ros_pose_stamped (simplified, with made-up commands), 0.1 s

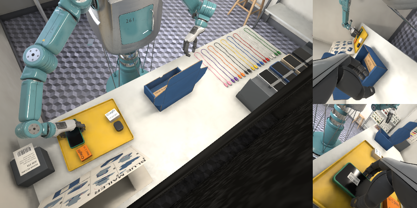R 425 -536 20, -1 1 -100, 8 100 1, 63, tips 15 7 124, 21 84 125, 4 84 125. L 393 189 151, 31 1 -95, -13 99 -3, 30, tips 15 -24 124, 21 -69 125, 4 -70 125. Base. Camera 892 -430 890, -38 32 -87, 56 83 6
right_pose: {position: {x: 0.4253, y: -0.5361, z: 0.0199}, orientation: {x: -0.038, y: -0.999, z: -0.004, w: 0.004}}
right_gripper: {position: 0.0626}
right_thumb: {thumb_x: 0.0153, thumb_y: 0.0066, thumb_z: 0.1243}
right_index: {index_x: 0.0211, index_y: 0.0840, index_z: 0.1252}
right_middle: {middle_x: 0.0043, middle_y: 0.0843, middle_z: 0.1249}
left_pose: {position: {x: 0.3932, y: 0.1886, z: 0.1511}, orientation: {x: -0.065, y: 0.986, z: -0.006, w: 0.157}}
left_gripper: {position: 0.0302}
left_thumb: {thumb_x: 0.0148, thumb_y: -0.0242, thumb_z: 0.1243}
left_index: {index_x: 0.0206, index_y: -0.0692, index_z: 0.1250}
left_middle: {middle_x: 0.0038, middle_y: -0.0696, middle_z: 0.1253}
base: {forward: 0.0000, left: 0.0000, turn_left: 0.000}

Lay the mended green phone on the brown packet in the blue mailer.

right_pose: {position: {x: 0.4253, y: -0.5357, z: 0.0498}, orientation: {x: -0.039, y: -0.999, z: -0.007, w: 0.004}}
right_gripper: {position: 0.0477}
right_thumb: {thumb_x: 0.0162, thumb_y: 0.0287, thumb_z: 0.1223}
right_index: {index_x: 0.0202, index_y: 0.0723, index_z: 0.1244}
right_middle: {middle_x: 0.0044, middle_y: 0.0766, middle_z: 0.1239}
left_pose: {position: {x: 0.3929, y: 0.1888, z: 0.1515}, orientation: {x: -0.065, y: 0.985, z: -0.005, w: 0.157}}
left_gripper: {position: 0.0305}
left_thumb: {thumb_x: 0.0150, thumb_y: -0.0243, thumb_z: 0.1243}
left_index: {index_x: 0.0206, index_y: -0.0693, index_z: 0.1250}
left_middle: {middle_x: 0.0038, middle_y: -0.0695, middle_z: 0.1252}
